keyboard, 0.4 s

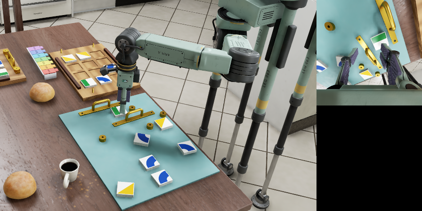R -23 905 1242, -1 100 0, -1 0 100, 60. Base. Camera 986, 7 59 81, 99 -11 0

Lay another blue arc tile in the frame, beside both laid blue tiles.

> d51 f7 s72 e6
